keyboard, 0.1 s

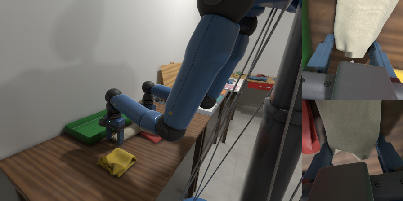R -10 440 877, -2 100 1, -84 -2 54, 76. L -161 440 679, -2 100 0, 84 2 -54, 63. Base. Camera 456, 1 32 95, 100 -4 0

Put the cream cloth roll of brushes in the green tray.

R> x2 L> x3
